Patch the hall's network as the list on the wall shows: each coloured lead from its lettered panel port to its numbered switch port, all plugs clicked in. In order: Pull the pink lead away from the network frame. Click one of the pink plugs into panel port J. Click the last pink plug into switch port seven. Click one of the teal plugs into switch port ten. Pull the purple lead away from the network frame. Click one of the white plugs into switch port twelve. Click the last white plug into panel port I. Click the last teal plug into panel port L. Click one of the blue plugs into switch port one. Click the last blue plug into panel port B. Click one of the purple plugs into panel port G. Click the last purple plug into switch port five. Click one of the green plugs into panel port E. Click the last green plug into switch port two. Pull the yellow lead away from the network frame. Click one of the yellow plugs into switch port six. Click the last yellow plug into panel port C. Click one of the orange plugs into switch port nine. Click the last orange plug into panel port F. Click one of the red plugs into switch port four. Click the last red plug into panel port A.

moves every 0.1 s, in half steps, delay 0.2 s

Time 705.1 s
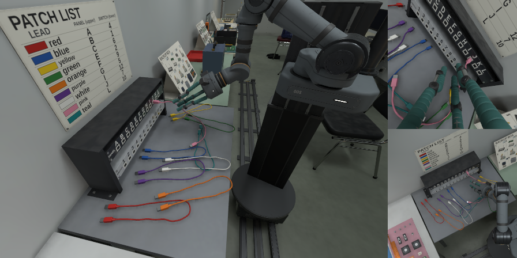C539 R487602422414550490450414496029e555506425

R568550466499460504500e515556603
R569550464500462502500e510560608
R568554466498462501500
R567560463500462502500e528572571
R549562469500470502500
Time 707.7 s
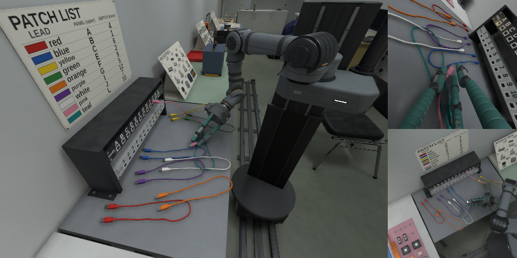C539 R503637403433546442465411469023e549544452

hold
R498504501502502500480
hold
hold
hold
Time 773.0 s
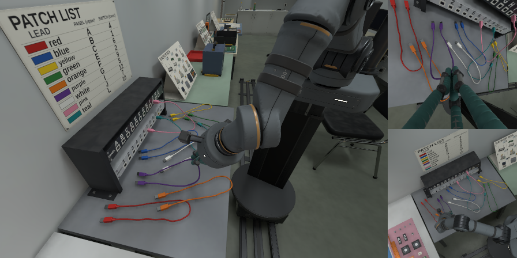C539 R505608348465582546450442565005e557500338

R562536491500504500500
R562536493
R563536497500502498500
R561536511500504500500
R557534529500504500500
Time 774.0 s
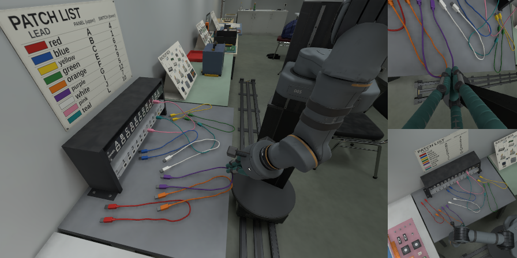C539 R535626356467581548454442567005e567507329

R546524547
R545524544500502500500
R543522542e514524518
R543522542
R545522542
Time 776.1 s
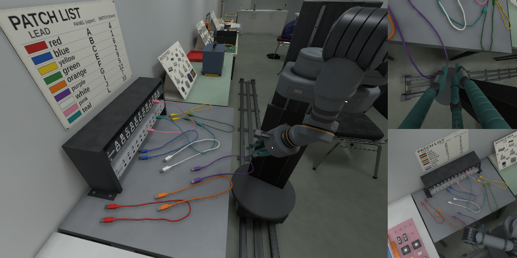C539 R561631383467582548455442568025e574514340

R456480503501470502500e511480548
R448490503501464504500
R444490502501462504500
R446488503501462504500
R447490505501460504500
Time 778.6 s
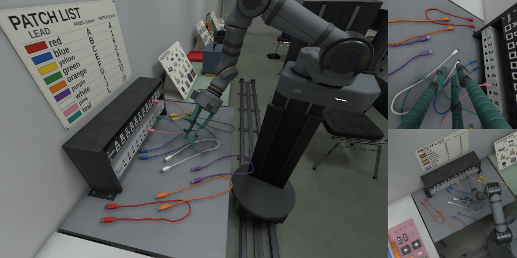C539 R489619389450575457444434451029e542508413

R469532507
hold
R498500500
hold
R497502497
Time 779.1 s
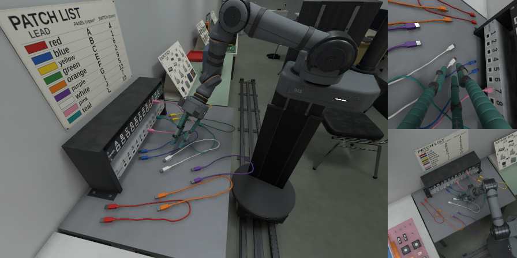C539 R482626390450574455445433450029e535515415

R485512486500502500500
R474522473500504500500
R469530466500506500500
R471532468500506500500
R482534481
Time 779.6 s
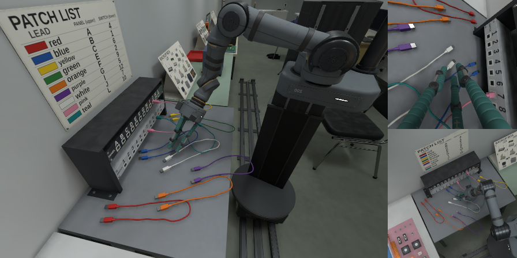C539 R478629386449574456444433451029e533518412

R491532494500502502490
R498520500
R500510500
hold
hold
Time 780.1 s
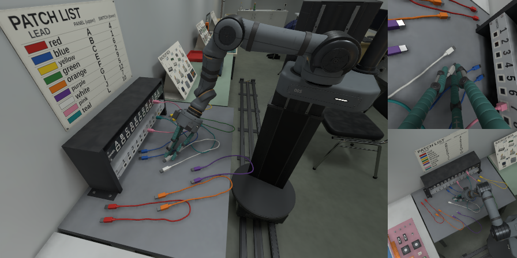C539 R474637383448574457444432453019e530527408

R500500500500500500480
Re507500496
hold
hold
hold
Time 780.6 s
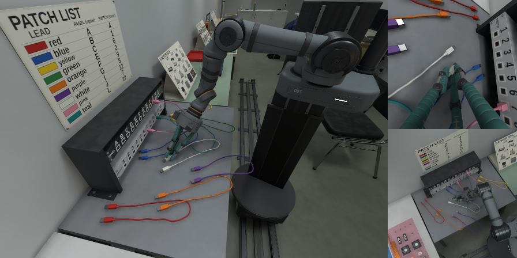C539 R474637383448574457443432453016e531527408

hold
hold
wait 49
R513482497
R526462494
R539444491
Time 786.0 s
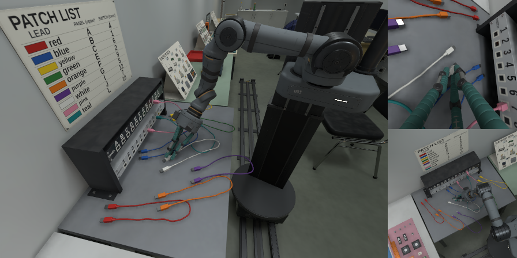C539 R475637383448574457443432453016e532526408

R546434489
R546434489
R540444489
R524468494
R509490498
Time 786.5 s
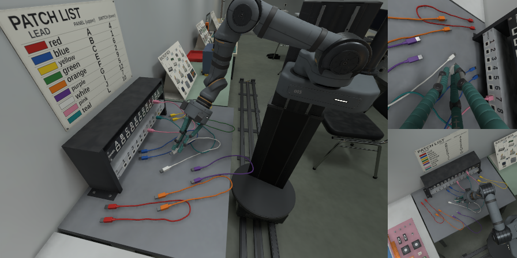C539 R485621381447574457444432453016e541509405

hold
hold
hold
hold
hold
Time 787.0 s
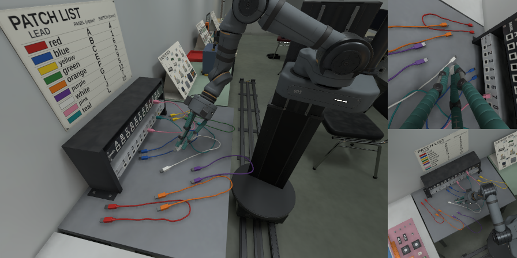C539 R487618380448574457444432453016e542508405

hold
R499474506500502500500
R499448514500506500500e524454496
R504430534500514500500e542440498
R507430553500522502500
R511452571500530502500
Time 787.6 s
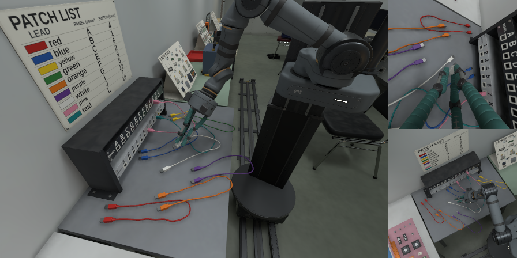C539 R487611382446574459442432455016e547499405

R513476582500534502500
R514492586500536502500
R516498584500538502500
R516500584500538502500
R517500587501538502500
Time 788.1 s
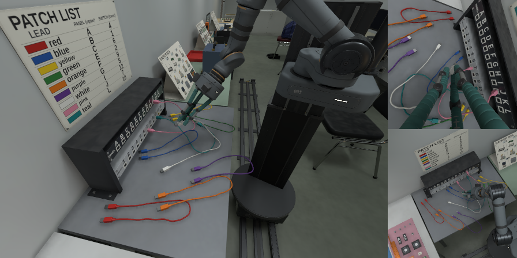C539 R490602400436572474434431471016e555493409

R515500586501538502500
R515500586500538502500
R512504585500536502500
R501510585501536502500
R476524579502530500500
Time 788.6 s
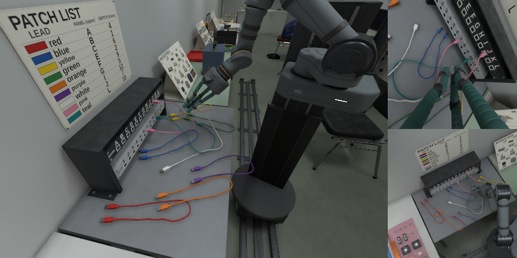C539 R495602426429570499430429499016e562494416

R452538568500524500500
R430550550500516500500
R421552534
R429546521502504500500
R438538515
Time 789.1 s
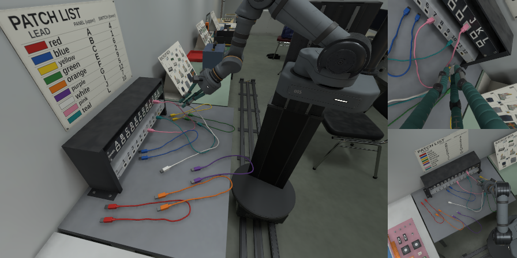C539 R484611444430570514431429514016e551506421

R446530511
R452526509
R470516505
hold
hold
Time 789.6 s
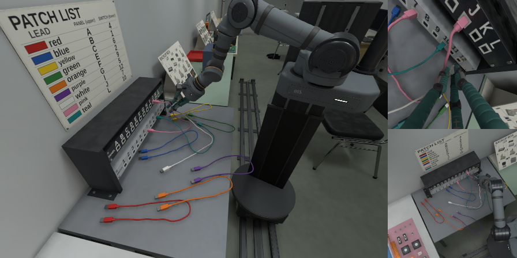C539 R469620448430570516432429515016e541515422

hold
hold
hold
R498500500
R494500500499502504500
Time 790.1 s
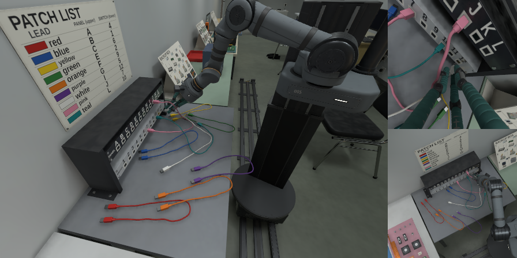C539 R469620448430570516432428515016e541515422

R487502503499504506500
R486500505
R489500503
R491500502
R493500502
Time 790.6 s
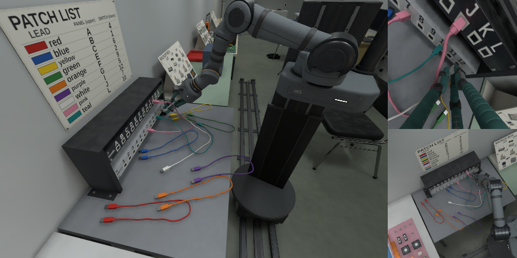C539 R466620448429568516434427516016e540517422

R493500502
hold
hold
hold
hold
R491500502
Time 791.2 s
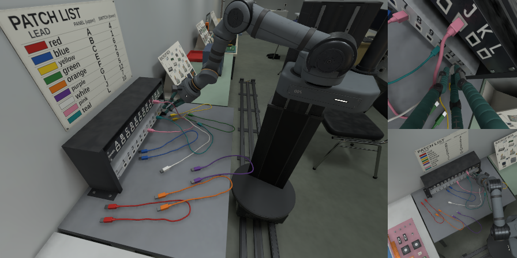C539 R466620449429568516434427516016e540517422

R487500503
R483500504
R484500504
R483500504
R480500505
R478498505
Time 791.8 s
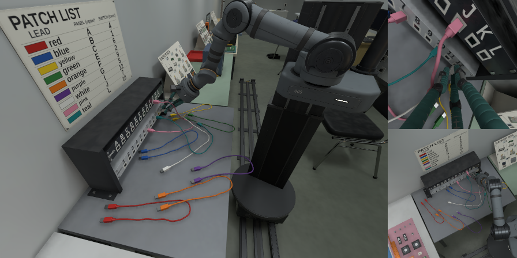C539 R464621449429569516433428517016e538517422

R476496504
R474496506
R474496506
R498504500500500500500
hold
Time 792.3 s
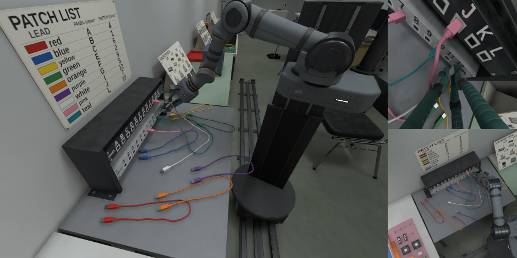C539 R464621449430570516432429517016e538517422

hold
hold
hold
hold
hold
hold
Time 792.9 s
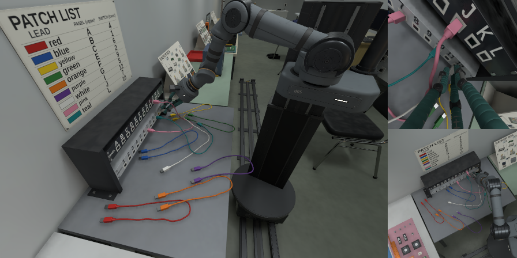C539 R464621449430570516432428517016e538517422

R500502500
R502502500500500500510
R502502500500500500507
hold
R500500500
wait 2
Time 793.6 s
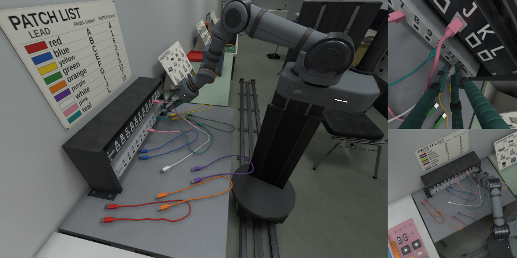C539 R464621449430570516432428517023e538517422

R500500500501500502500
R500500500502500507500
R500498500502500509500
R500498500502498509500
R502500500502498509500
R502500500503500511500
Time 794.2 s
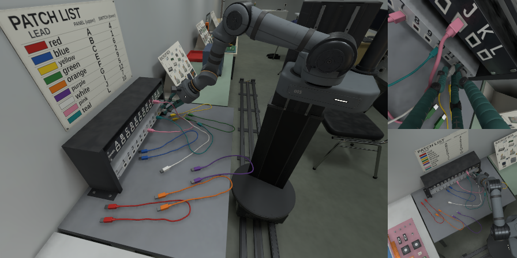C539 R464621449426566517436424516023e540519422

R500498500503500511500
R500498500504500509500
R500500500502500509500
R500500500502498509500
R502498500502498509500
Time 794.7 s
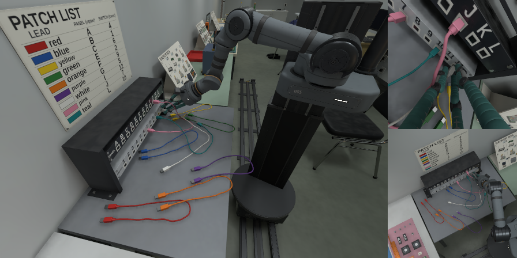C539 R464621449421558518443419513023e542523422

R500498500502500509500
R500498500503500511500
R500500500503500511500
R502500500502500509500
R502498500502498507500
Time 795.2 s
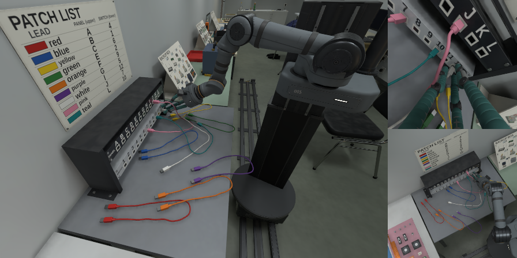C539 R465620449416550519451414511023e544528423

R500500500503498505500
R500500500501500502500
hold
R500500500500500500477
R500500500
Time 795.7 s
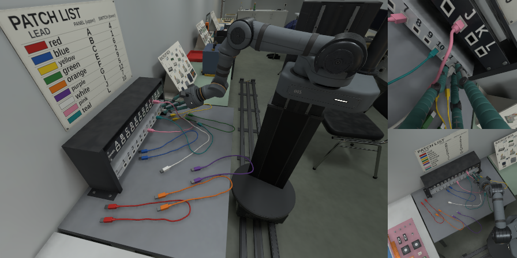C539 R465620449414547519454412509023e544530423

hold
hold
hold
hold
hold
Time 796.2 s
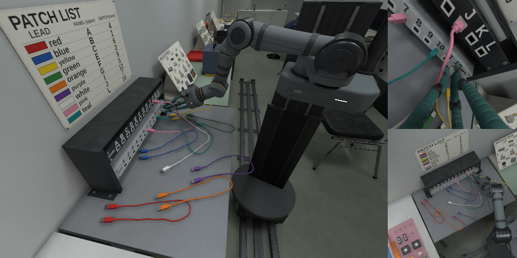C539 R465620449414547519454412509016e544530423

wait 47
R498500501
R494500500
R491500502
R489500501
R487500503
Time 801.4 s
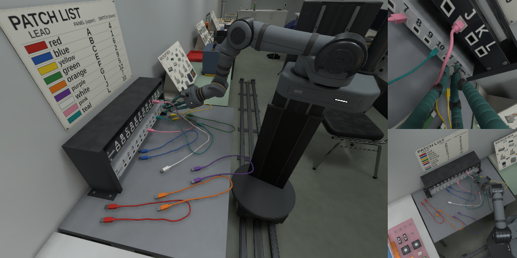C539 R465620449414547519454412510016e544530423

R485500502500500502500
R483500504
R481500503
R478500505
R483500504
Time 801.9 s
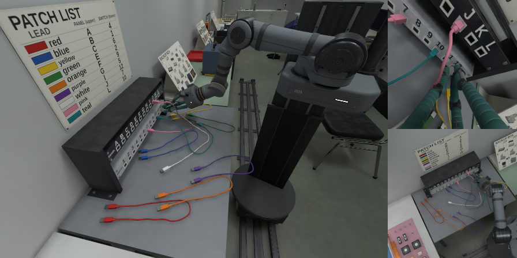C539 R464620449414548519454412510016e544530423

R483500504
R481500503
R476500504
R474500506
R474500506
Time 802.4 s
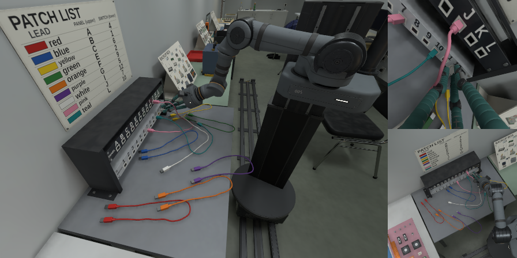C539 R464620449414548519453412510016e543530423

R474500506
hold
R496504501500500500500
R496502501501500502500
hold
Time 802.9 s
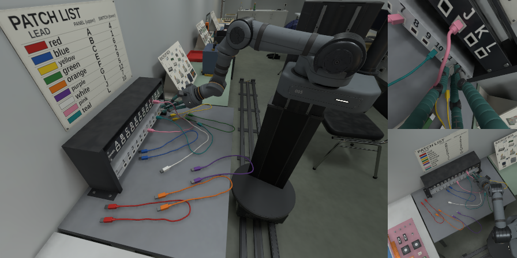C539 R463620449415549519453413511016e543529423

hold
hold
R496500501500500500500
hold
hold
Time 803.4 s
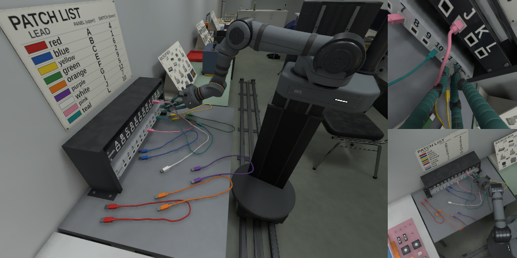C539 R463620449414548519453412510016e543530423

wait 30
R500500500500500500500
hold
hold
hold
R500500500500500500510
R500500500500500500507
hold
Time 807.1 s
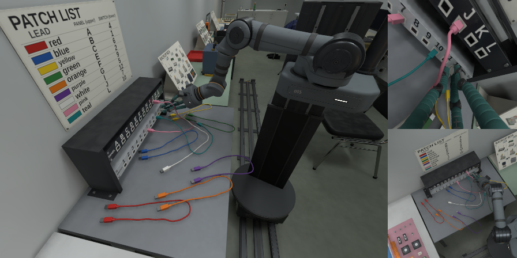C539 R463620449414548519453412510016e543529423

hold
R502498499
R520484495501500502500
R544470490
R568462482
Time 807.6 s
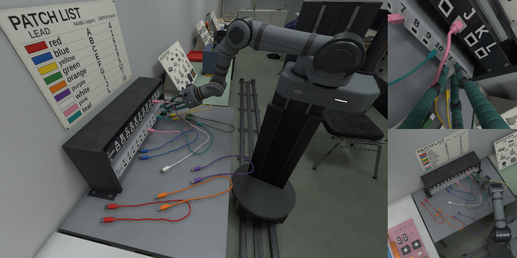C539 R464620449414548519453412510023e545528423

R585460474500498502507
R591466465500496502500
R586476454500492500500
R563484429500484500500
R535492408498476500500
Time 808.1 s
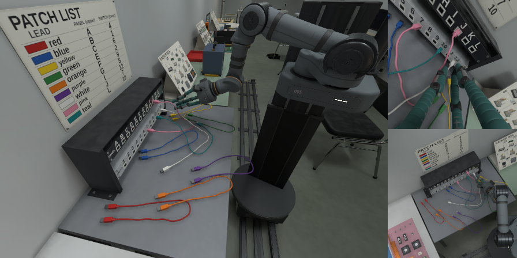C539 R482611444413547518454411509029e555518423

R508498393498470500500
R490502390500466502500
R483504388500464502500
R480504390500466500500
R482504390500468500500
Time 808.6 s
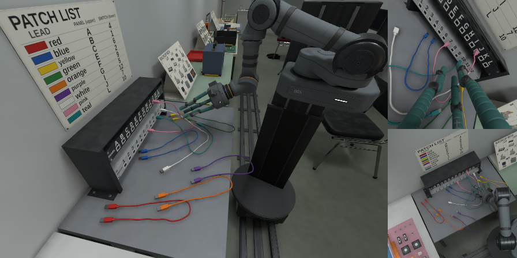C539 R490608420411546499454411499030e558515419

R483506388500466502500
R486514393500466502500
R489524396500468500500
R497544406498472500500
R503562420498476500500
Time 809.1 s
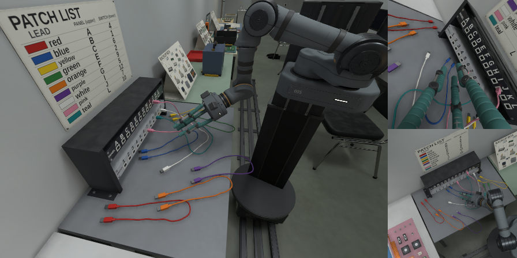C539 R485611388416546470457411483030e551519407

R500568444500486500500
R494562467500492500500
R495538486
R498514500500500500500
hold
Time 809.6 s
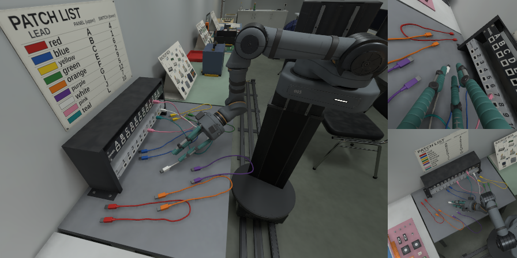C539 R484627371422546457460411477030e545534403

hold
R482508498500494498500
R463518493500488498500
R454528493500486498500
R460532494500486498500
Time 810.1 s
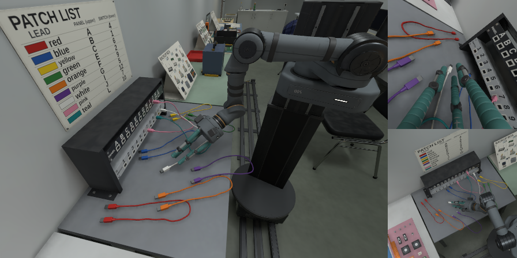C539 R482628371424546455461411476030e542536403

R476532498502490499500
R490530500502496500490
R498520500
R500510500
hold
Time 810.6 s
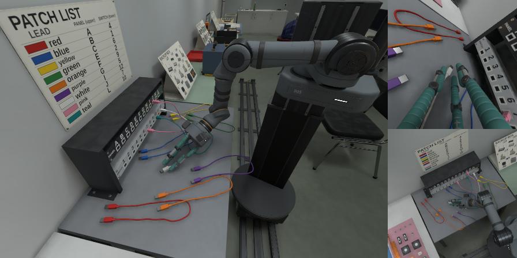C539 R475636369428547448463412472027e538544404

R502502500
hold
R500500500500500500480
hold
hold
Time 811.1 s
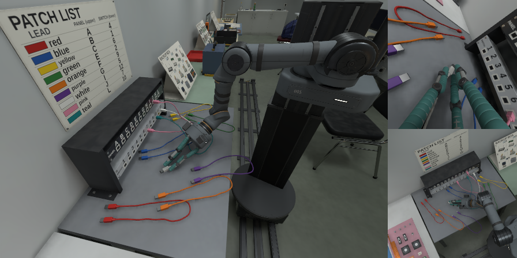C539 R475637369428547449463412472020e538544404

hold
hold
hold
hold
hold
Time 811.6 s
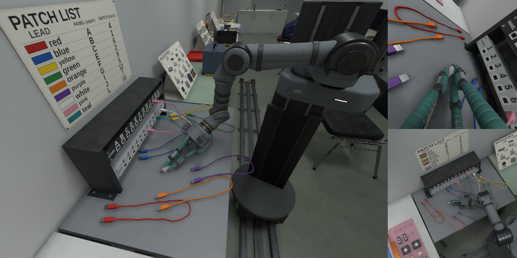C539 R475637369428547449463412472016e538544404

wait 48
R507476506
R516448512500502500500
R523424522500506498500
R526412527498510500500
R527408533498516500500
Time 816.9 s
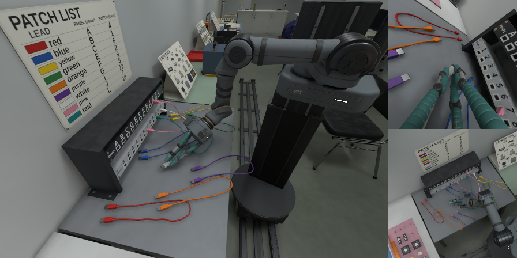C539 R478627372427547451462412473016e540534405

R527408542500524500500
R529412550500528500500e557416494
R529422559500532502500
R523440566500536502500
R518456568500538500500
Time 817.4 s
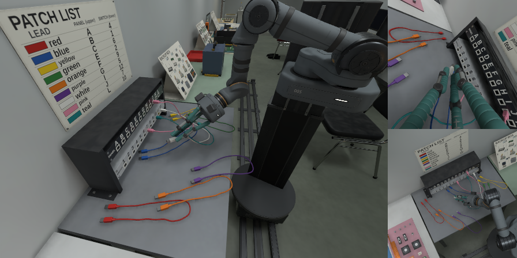C539 R485604384418547468457412482016e553511405

R515472570500538500500
R515478572500538500500
R513480573500538500500
R508482574500538500500
R492484572500536500500
